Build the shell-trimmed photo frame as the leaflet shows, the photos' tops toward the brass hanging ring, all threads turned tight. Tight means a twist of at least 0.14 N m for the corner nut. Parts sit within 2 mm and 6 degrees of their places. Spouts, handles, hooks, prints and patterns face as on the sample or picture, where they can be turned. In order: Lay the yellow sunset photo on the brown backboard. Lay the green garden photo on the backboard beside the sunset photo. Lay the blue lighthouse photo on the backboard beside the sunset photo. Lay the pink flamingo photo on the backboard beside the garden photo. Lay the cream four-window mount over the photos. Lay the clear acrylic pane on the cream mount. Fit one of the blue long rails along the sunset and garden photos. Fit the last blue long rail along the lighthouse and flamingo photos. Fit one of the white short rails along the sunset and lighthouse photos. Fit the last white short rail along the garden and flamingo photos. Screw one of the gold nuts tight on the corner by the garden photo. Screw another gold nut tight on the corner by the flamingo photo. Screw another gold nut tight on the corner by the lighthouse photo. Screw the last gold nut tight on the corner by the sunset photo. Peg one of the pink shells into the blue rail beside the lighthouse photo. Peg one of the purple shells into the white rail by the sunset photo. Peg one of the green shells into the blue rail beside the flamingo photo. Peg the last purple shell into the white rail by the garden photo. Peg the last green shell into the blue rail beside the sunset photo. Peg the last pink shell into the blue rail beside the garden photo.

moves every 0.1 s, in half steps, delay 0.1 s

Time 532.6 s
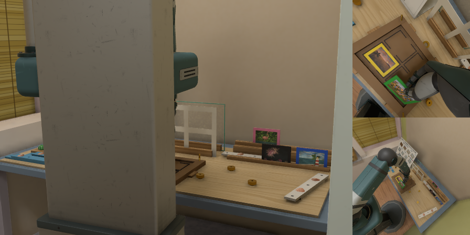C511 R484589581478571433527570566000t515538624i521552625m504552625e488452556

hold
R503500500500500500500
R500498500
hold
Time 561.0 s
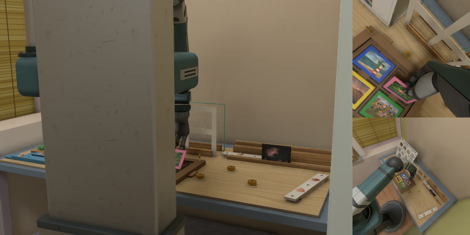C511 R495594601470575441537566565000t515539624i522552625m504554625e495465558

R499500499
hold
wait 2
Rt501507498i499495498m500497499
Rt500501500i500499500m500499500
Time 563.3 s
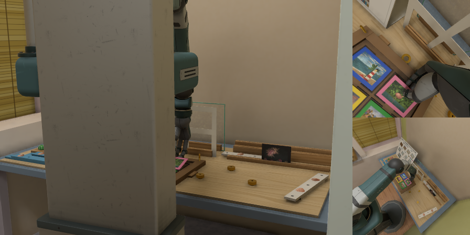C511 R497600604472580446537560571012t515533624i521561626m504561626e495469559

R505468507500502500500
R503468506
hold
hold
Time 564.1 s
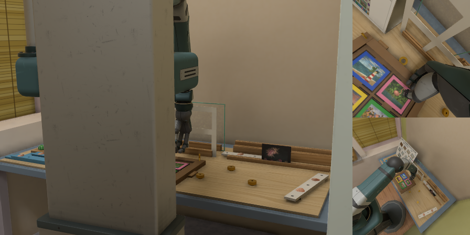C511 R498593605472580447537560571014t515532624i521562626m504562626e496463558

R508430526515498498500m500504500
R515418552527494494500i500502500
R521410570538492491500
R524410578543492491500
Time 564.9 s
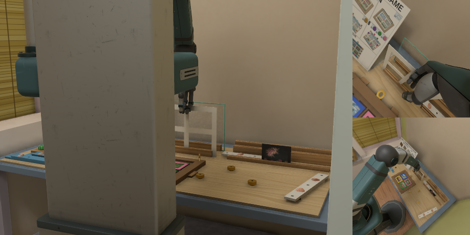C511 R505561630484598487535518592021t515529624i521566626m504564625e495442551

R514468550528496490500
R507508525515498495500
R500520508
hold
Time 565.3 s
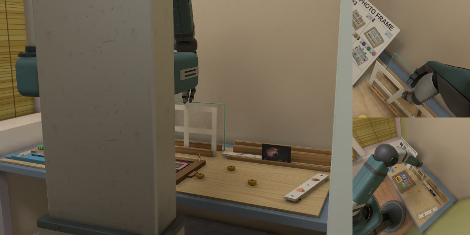C511 R508556640490599503533500594022t515529624i521566626m504565625e496441550

R500502500
hold
R500502500
R500510500
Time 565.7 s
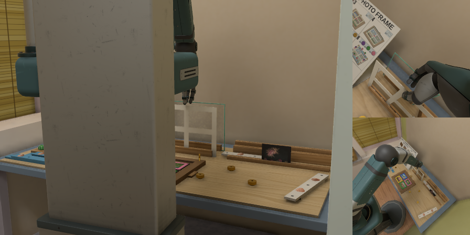C511 R508557641490599504533500594022t515529624i521566626m504565625e496441550

R500520500
R500526500
R500526500
R500516500
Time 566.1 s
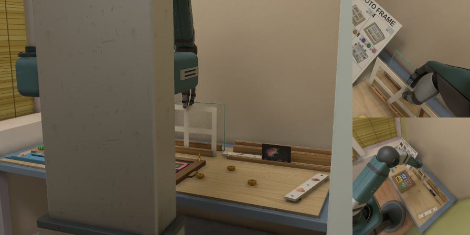C511 R508561641490599503533500594022t515529624i521566626m504565625e496444551

R501504501501500499500
hold
R501500499
R500500500500500500500t500505500i500494500m500495500
R500500500
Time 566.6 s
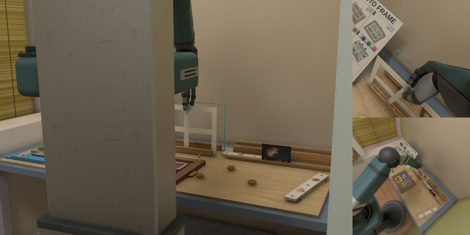C511 R509562641490599504533500594022t515529624i521565626m504565625e496445552

Rt500505500i500494500m500494500
Rt500505500i500494500m500494500
Rt500504500i500494500m500494500
Rt500504500i500493500m500494500
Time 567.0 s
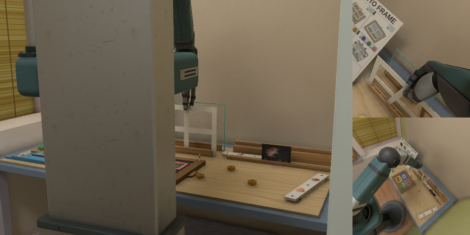C511 R508562641490599504533500594007t515535624i521557626m504557626e496445552

Rt500505500i500494500m500494500
Rt500505500
Rt500504499i500494498m500498499
Rt501513495i499490496m501497498
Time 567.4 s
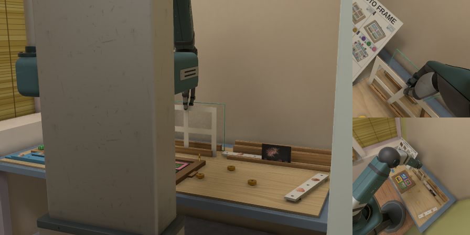C511 R508562641490599504533500594000t515538625i521552626m504551626e496445552

Rt502522490i499485493m501495496
Rt503525488i498485493m500495496
Rt502525489i497487494m500496498
R497500500t500525490m500499500
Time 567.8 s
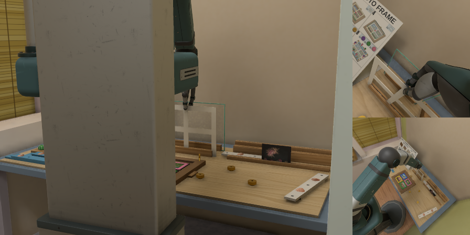C511 R509562641490599504533500594000t517537625i526548625m504548623e496445552

hold
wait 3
R493500502
hold
hold
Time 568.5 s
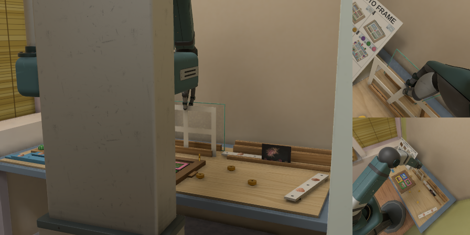C511 R508562641490599504533500594000t517537625i525548625m504548623e496445552

hold
R496480502
R493458496499500501500t500525489i495487493
R479440476493502505500
R462438447486504509500t501526489i497487494
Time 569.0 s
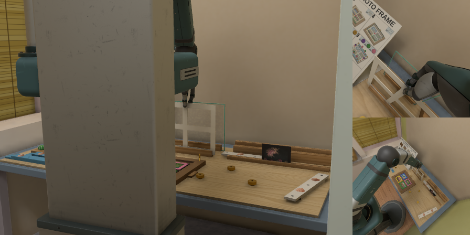C511 R508558641490599504534500594000t516537625i522549625m504548623e496442551

R445446424481506512500t504525489i502489495
R433458407474508514500m500495498
R425480398471508514500
R425500395470508513500t505524490i497488494m501493496
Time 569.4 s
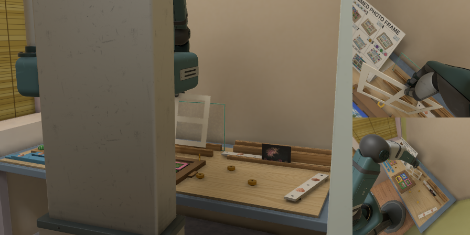C511 R496547623480598490537517591000t514539624i522549625m504552625e489425541

R427526396468508512500
R428544400469508510500
R436554413474506508500
R447554428479504505500
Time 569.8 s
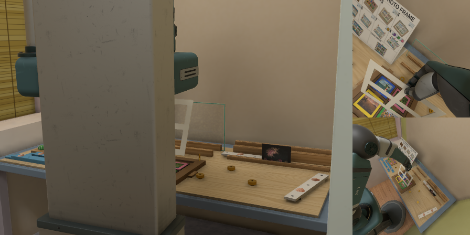C511 R481552602472592472540538583000t514540624i519551625m505552624e484423539

R467548456486504504500
R485542481493502502500
R496524496
hold
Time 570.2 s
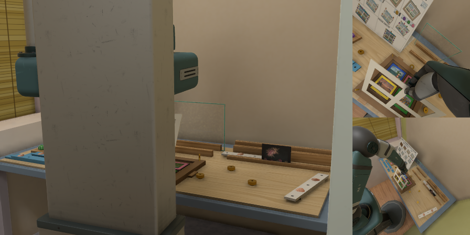C511 R475561594470589465541545579000t514540624i519551625m505551624e482426542

hold
hold
hold
R503500500
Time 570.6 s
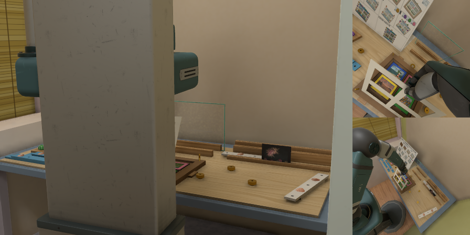C511 R475562593470589465541545579000t514540624i519551625m505551624e482427543

R506500500
hold
hold
hold
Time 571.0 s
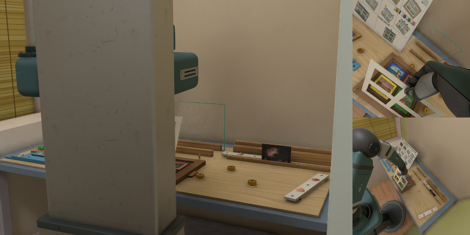C511 R476562594470589465541545579000t514540624i519551625m505551624e482427543

R502506504501502501500t505522491
R502512507504504501500
R502510507
hold
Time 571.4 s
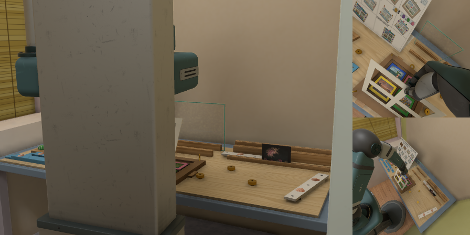C511 R476564595469589467542544579000t514540624i519551625m505551624e482428544

hold
hold
R500500497503500500500
R498500496
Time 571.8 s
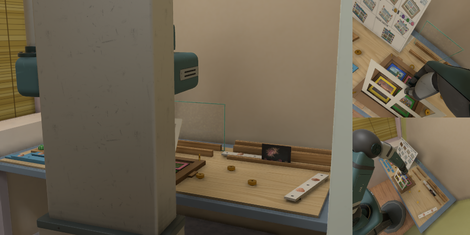C511 R476564595469589468542543580000t514540624i519551625m505551624e482428543

R498504496503500500500
R499510499
R500514500
R500512500
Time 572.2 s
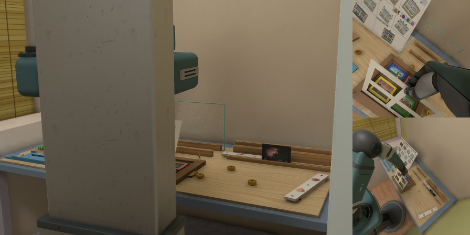C511 R476566594469590469542542580000t514540624i519551625m505551624e482429544

hold
hold
Rt506522490m500492496
hold
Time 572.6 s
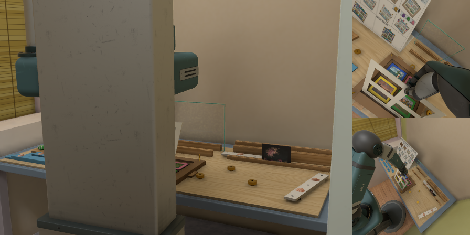C511 R476566594469590469542542580000t514540624i519551625m505551624e482429545

Rt504517493i501489495m500494497
Rt501506498i501496499m500498499
Rt500499500i499501500m500501500
Rt500497500i498503500m500503500
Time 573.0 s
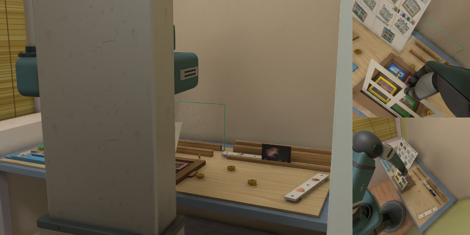C511 R476566594469590469542542580000t514538624i520552626m505552625e482429545

Rt500495500i499505500m500505500
Rt500494500i500509499m500507500
Rt500497500i502507499
Ri502504500m499503501
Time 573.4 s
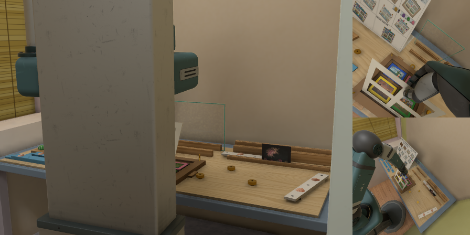C511 R476566594469590469542542580011t514533624i519560625m505559625e482429545

hold
Rt501500500
R503502503i500499500
R509508519494500500500
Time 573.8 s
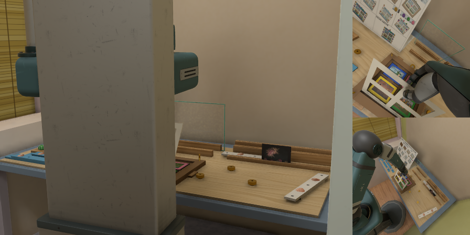C511 R476567594469590469542542580012t515533624i521561625m504560626e482429545

R518516537487498499500
R525528550482496500500
R525540553479494500500
R522550550476492500500
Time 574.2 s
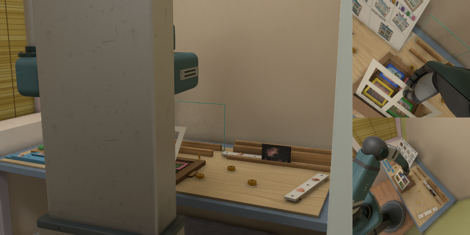C511 R480572603470586458541551576012t515533624i521560625m504560626e485440551

R522558544479490500500
R519562536486494501500
R516566530494496500500
R511568523
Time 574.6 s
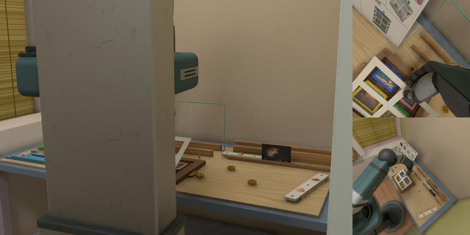C511 R484584610472580447537560571012t515533624i521560625m504560626e487458558

R508566518500500500500
R506558511
R505550507
R503538506
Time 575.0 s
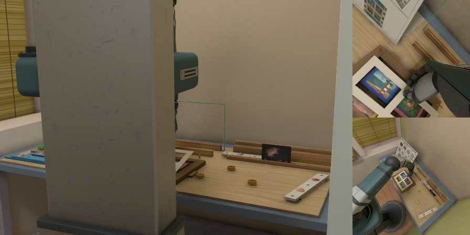C511 R485596613472580446537561571012t515533624i521560625m504560626e488472560

R505526507
R505508510
R505492510
R505472510m500501500
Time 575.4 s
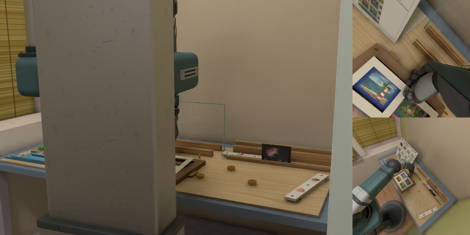C511 R486600615472580446537560571012t515533624i521560625m504560625e488476560

R505462507
R502472504
R501490501500502500500
hold
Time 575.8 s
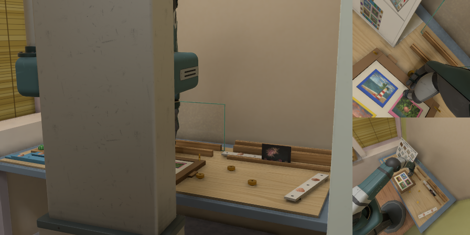C511 R487594616472580447537560571012t515533624i521560625m504561625e488471560

R500500500
R499496499t500495501i500505500m500505500
R500480500
R504460504503498500500t500496500
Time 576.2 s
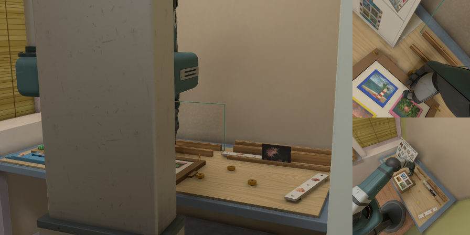C511 R487593616472580447537560571019t515530625i521564625m504564625e488470560

R520440526511498499500
R538428548521498497500
R552426568529496494500
R559426578535494494500
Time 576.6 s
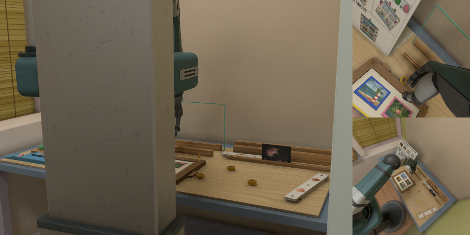C511 R493579625474587458537549579022t515528624i521565625m504565625e491460558

R562428583538494491500
R564426584536494490500
R564428584538494488500
R562430583536492487500
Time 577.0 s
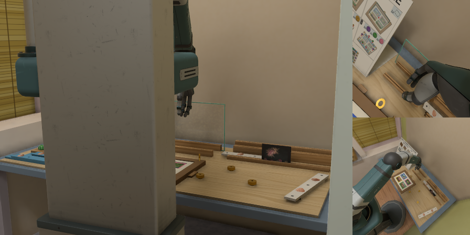C511 R505566641481596478536528589022t515528624i521565625m504566625e495456556

R561434579535494485500
R556444572532494486500
R538478550522496490500
R520514526512498495500
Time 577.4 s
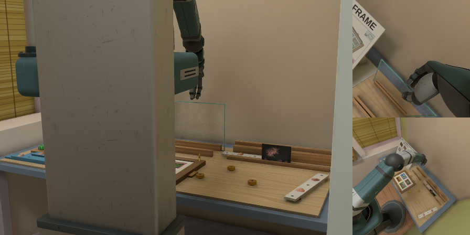C511 R517554658491600500533503594022t515528624i521565625m504566625e498455555

R506522508
hold
hold
R501500499500500500500
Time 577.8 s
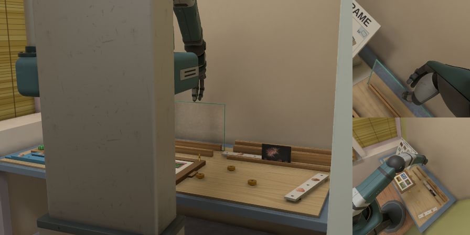C511 R518557660493600503533500594022t515528624i521565625m504566625e499459556

R500502500
R500512500
R500522500
R500528500
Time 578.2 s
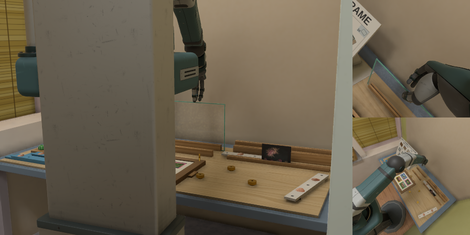C511 R519559660493600503533500594022t515528624i521565625m504566625e499461557

R500526500
R500516500
hold
hold
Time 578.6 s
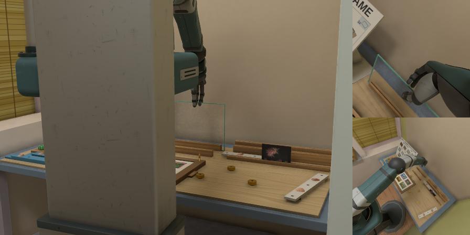C511 R519562660493600503533500594022t515528624i521565625m504566625e500463557

hold
Rt500505500i500495500m500495500
hold
Ri500495500m500494500
Rt500504500i500495500m500494500
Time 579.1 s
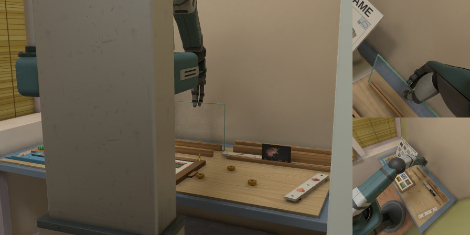C511 R519562660493600503533500594014t515532624i521561625m504561626e500463557

Ri500495500m500494500
Rt500504500i500494500m500494500
Rt500504500i500494500m500494500
Rt500504500i500495499
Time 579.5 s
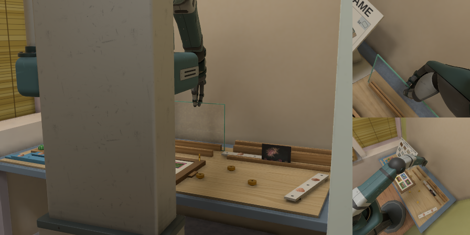C511 R519562660493600503533500594002t515537624i521554626m504553626e500463557

Rt500504500i500497499
Rt500507497i500494497m500497498
Rt501516494i499489496m500495497
Rt502522490i499484493m501493495
Rm501493496
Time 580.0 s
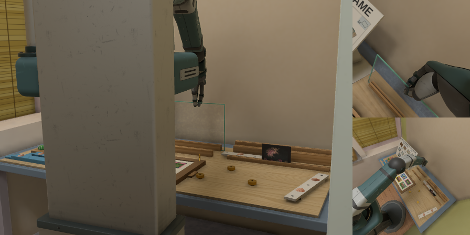C511 R519563660493600503533500594000t516539624i523552625m504550625e500463557

Rt502522491
Rt499523490m500495498
hold
hold
Ri492485493m500496498
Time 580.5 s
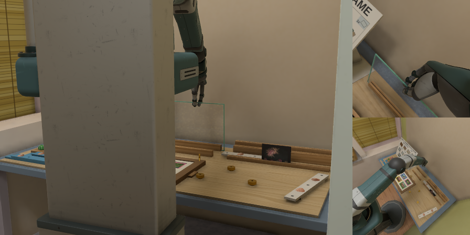C511 R519563660493600503533500594000t519538624i527550625m504548624e500463557

hold
R492498500
hold
hold
